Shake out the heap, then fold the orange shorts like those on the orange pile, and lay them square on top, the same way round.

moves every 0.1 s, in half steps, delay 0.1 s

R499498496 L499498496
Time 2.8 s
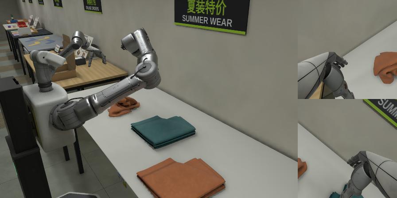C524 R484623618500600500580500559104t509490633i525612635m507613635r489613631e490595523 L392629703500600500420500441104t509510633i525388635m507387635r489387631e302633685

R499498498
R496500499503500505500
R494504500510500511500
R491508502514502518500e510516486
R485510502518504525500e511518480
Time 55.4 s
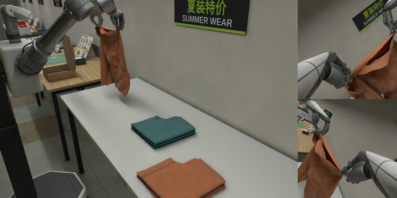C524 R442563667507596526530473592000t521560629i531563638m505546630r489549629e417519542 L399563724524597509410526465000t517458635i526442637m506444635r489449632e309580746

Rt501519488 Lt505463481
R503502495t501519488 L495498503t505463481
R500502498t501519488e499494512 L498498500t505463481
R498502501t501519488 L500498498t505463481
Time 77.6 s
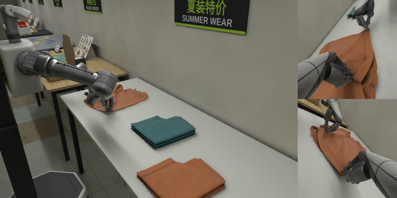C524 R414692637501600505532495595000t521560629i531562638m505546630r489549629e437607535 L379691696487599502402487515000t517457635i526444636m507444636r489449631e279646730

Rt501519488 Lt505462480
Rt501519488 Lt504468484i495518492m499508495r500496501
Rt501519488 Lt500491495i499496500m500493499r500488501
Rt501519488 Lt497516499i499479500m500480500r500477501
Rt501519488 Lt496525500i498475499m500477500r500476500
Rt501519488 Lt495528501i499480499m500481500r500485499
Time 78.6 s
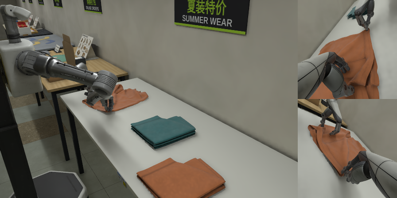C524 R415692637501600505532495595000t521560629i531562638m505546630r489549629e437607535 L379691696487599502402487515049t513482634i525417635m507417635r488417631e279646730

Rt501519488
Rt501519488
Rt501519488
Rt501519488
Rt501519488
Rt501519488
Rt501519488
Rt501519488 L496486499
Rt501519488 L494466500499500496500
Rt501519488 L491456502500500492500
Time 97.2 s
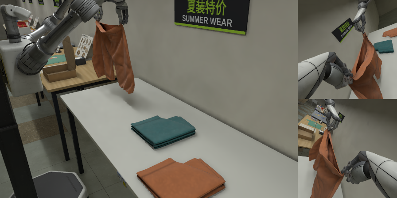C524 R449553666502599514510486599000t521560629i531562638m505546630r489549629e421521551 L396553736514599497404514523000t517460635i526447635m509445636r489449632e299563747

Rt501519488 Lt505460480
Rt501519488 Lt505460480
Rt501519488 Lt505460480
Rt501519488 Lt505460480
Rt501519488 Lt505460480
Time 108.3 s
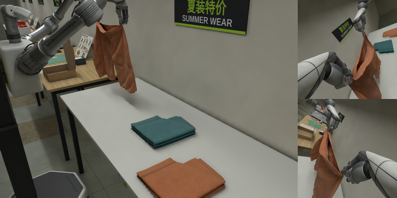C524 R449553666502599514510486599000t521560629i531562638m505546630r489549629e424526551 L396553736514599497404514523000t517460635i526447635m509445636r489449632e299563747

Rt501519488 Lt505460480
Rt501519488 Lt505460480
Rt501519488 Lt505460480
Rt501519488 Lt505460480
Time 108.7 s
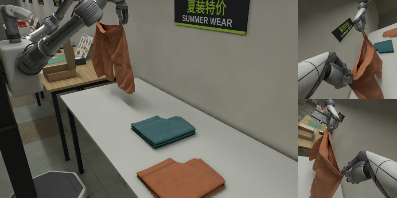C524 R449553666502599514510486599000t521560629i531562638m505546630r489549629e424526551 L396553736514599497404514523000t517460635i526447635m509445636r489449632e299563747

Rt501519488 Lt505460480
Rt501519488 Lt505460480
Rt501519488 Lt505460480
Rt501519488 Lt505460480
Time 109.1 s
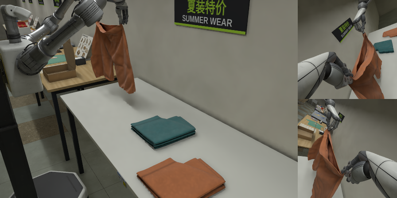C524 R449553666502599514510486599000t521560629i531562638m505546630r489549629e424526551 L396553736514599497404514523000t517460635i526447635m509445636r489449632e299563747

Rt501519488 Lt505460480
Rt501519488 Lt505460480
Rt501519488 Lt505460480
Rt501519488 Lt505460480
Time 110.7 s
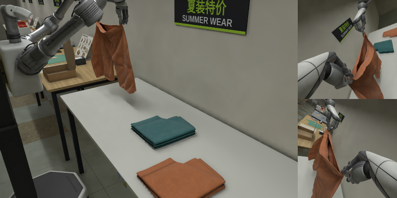C524 R449553666502599514510486599000t521560629i531562638m505546630r489549629e424526551 L396553736514599497404514523000t517460635i526447635m509445636r489449632e299563747

Rt501519488 Lt505460480
Rt501519488 Lt505460480
Rt501519488 Lt505460480
Rt501519488 Lt505460480
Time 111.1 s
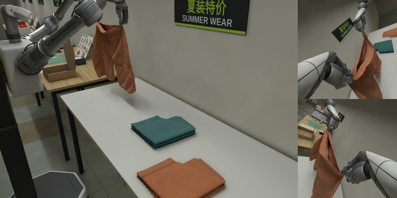C524 R449553666502599514510486599000t521560629i531562638m505546630r489549629e424526551 L396553736514599497404514523000t517460635i526447635m509445636r489449632e299563747

Rt501519488 Lt505460480
Rt501519488 Lt505460480
Rt501519488 Lt505460480
Rt501519488 Lt505460480
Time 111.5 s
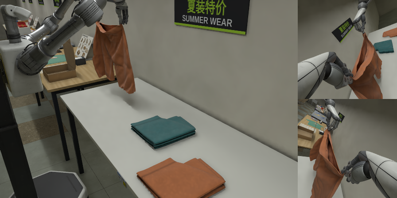C524 R449553666502599514510486599000t521560629i531562638m505546630r489549629e424526551 L396553736514599497404514523000t517460635i526447635m509445636r489449632e299563747

Rt501519488 Lt505460480
Rt501519488 Lt505460480
Rt501519488 Lt505460480
Rt501519488 Lt505460480
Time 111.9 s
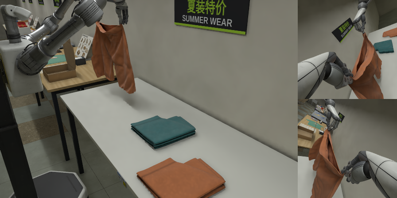C524 R449553666502599514510486599000t521560629i531562638m505546630r489549629e424526551 L396553736514599497404514523000t517460635i526447635m509445636r489449632e299563747

Rt501519488 Lt505460480
Rt501519488 Lt505460480
Rt501519488 Lt505460480
Rt501519488 Lt505460480 B505505500
Rt501519488 Lt505460480 B515515500
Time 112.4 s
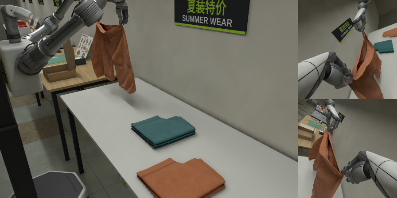C524 R449553666502599514510486599000t521560629i531562638m505546630r489549629e425526552 L396553736514599497404514523000t517460635i526447635m509445636r489449632e299563748

Rt501519488 Lt505460480 B526526500
Rt501519488 Lt505460480 B531531500
Rt501519488 Lt505460480 B530530500
Rt501519488 Lt505460480 B522522500
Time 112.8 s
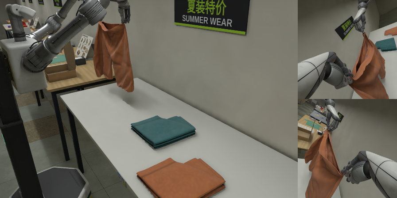C524 R452554685501599513510487599000t521560629i531562638m505546630r489549629e427526569 L400554756513599497404514523000t517460635i526447635m509445636r489449632e302563764

Rt501519488 Lt505460480 B511510500
Rt501519488 Lt505460480
Rt501519488 Lt505460480
Rt501519488 Lt505460480
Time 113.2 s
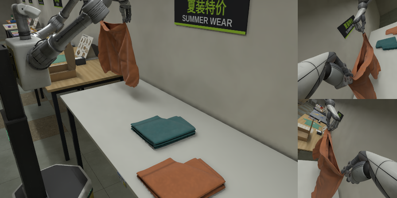C524 R452553686502599514510486599000t521560629i531562638m505546630r489549629e428526570 L399553757514599497404514524000t517460635i526447635m509445636r489449632e302562768

Rt501519488 Lt505460480
Rt501519488 Lt505460480
Rt501519488 Lt505460480
Rt501519488 Lt505460480
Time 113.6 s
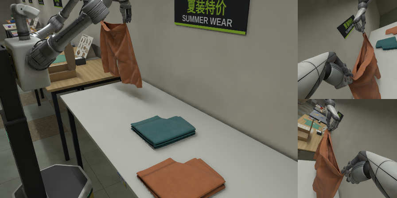C524 R452554688501599513510487599000t521560629i531562638m505546630r489549629e428526572 L400554759513599497404514523000t517460635i526447635m509445636r489449632e302563767

Rt501519488 Lt505460480
Rt501519488 Lt505460480
Rt501519488 Lt505460480
Rt501519488 Lt505460480
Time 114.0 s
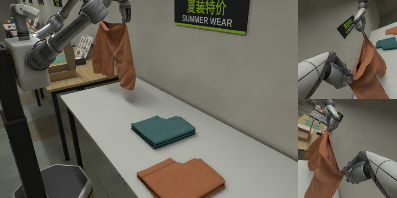C524 R452553686502599514510486599000t521560629i531562638m505546630r489549629e428526571 L399553756514599497404514524000t517460635i526447635m509445636r489449632e302563768

Rt501519488 Lt505460480
Rt501519488 Lt505460480
Rt501519488 L495496495t505460480
Rt501519488 Lt505460480
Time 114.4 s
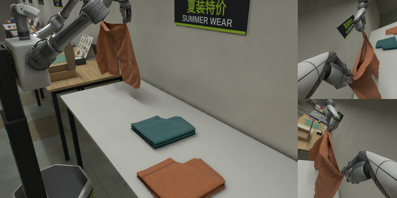C524 R452553687502599514510486599000t521560629i531562638m505546630r489549629e428526571 L400553757514599497404514523000t517460635i526447635m509445636r489449632e302563767

Rt501519488 Lt505460480
Rt501519488 Lt505460480
Rt501519488 Lt505460480
Rt501519488 Lt505460480
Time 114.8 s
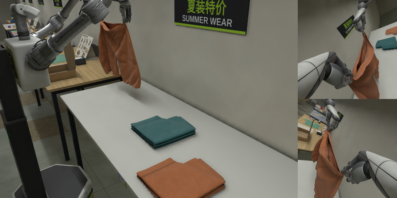C524 R452553687502599514510486599000t521560629i531562638m505546630r489549629e428526572 L400553757514599497404514523000t517460635i526447635m509445636r489449632e302563767

Rt501519488 Lt505460480
Rt501519488 Lt505460480
Rt501519488 Lt505460480
Rt501519488 Lt505460480
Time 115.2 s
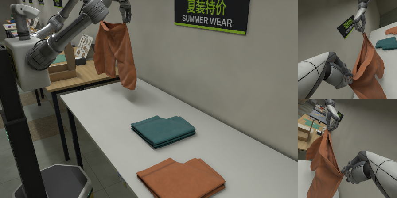C524 R452553687502599514510486599000t521560629i531562638m505546630r489549629e428526571 L400553757514599497404514523000t517460635i526447635m509445636r489449632e302563767

Rt501519488 Lt505460480
Rt501519488 Lt505460480
Rt501519488 Lt505460480
Rt501519488 Lt505460480
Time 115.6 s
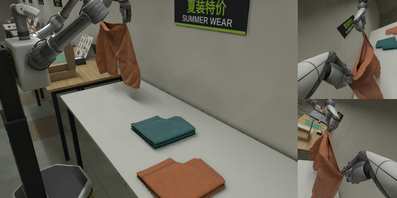C524 R452553687502599514510486599000t521560629i531562638m505546630r489549629e428526572 L400553757514599497404514523000t517460635i526447635m509445636r489449632e302563767

Rt501519488 Lt505460480
Rt501519488 Lt505460480
Rt501519488 Lt505460480
Rt501519488 Lt505460480
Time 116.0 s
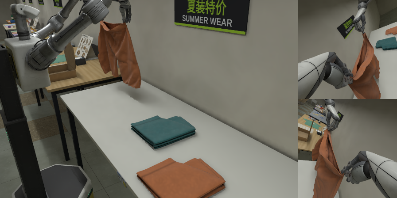C524 R452553687502599514510486599000t521560629i531562638m505546630r489549629e428526572 L400553757514599497404514523000t517460635i526447635m509445636r489449632e302563767

Rt501519488 Lt505460480
Rt501519488 Lt505460480
Rt501519488 Lt505460480
Rt501519488 Lt505460480
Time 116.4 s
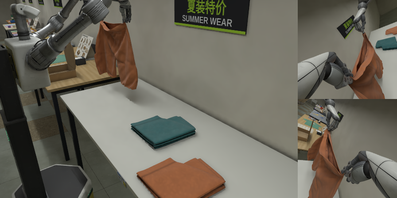C524 R452553687502599514510486599000t521560629i531562638m505546630r489549629e428526572 L400553757514599497404514523000t517460635i526447635m509445636r489449632e302563767

Rt501519488 Lt505460480
Rt501519488 Lt505460480
Rt501519488 Lt505460480
Rt501519488 Lt505460480
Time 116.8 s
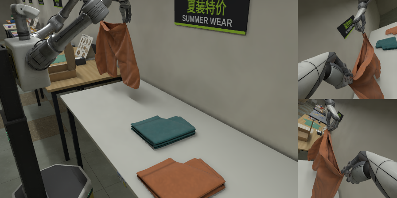C524 R452553687502599514510486599000t521560629i531562638m505546630r489549629e428526572 L400553757514599497404514523000t517460635i526447635m509445636r489449632e302563767

Rt501519488 Lt505460480
Rt501519488 Lt505460480
Rt501519488 Lt505460480
Rt501519488 Lt505460480
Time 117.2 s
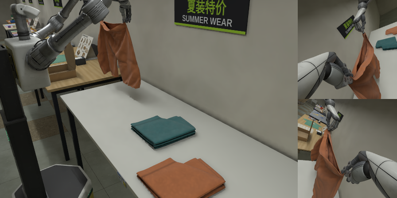C524 R452553687502599514510486599000t521560629i531562638m505546630r489549629e428526572 L400553757514599497404514523000t517460635i526447635m509445636r489449632e302563767

Rt501519488 Lt505460480
Rt501519488 Lt505460480
Rt501519488 Lt505460480
Rt501519488 Lt505460480
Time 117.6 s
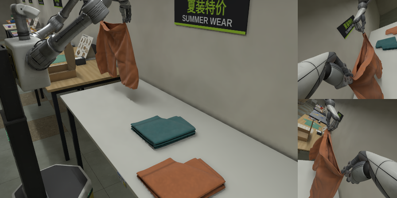C524 R452553687502599514510486599000t521560629i531562638m505546630r489549629e428526572 L400553757514599497404514523000t517460635i526447635m509445636r489449632e302563767

Rt501519488 Lt505460480
Rt501519488 Lt505460480
Rt501519488 Lt505460480
Rt501519488 Lt505460480
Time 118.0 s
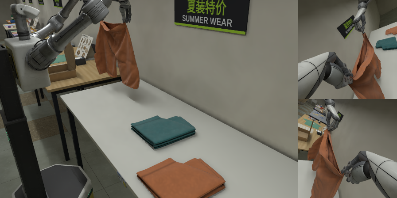C524 R452553687502599514510486599000t521560629i531562638m505546630r489549629e428526572 L400553757514599497404514523000t517460635i526447635m509445636r489449632e302563767

Rt501519488 Lt505460480
Rt501519488 Lt505460480
Rt501519488 Lt505460480
Rt501519488 Lt505460480
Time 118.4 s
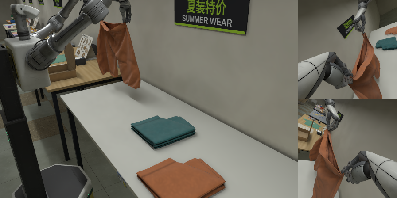C524 R452553687502599514510486599000t521560629i531562638m505546630r489549629e428526572 L400553757514599497404514523000t517460635i526447635m509445636r489449632e302563767

Rt501519488 Lt505460480
Rt501519488 Lt505460480
Rt501519488 Lt505460480
Rt501519488 Lt505460480
